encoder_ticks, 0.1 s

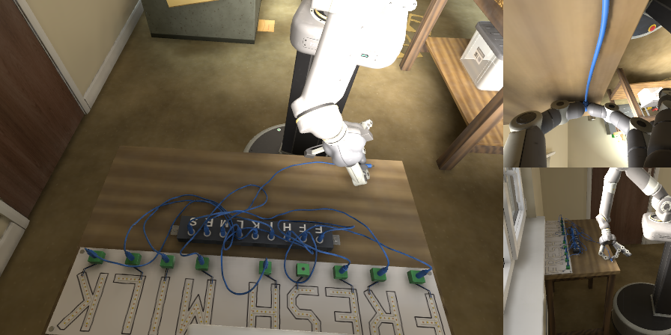R joints -12 43 -8 131 51 55 94, 351 188 10, -29 57 -77, -95 -29 15, 3, tips 0 -16 158, 30 120 162, 0 10 160, -30 120 161. Torso joints 767. Base. Camera 892 53 645, -54 -19 -82, -35 94 2
1907,2537,1958,3540,2632,2671,3117,3,0,-16,158,30,120,162,0,10,160,-30,120,161,767,0,0,2048

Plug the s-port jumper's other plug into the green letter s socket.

1901,2513,1952,3547,2613,2682,3135,1,0,4,144,30,112,167,0,-22,135,-30,112,167,767,0,0,2048
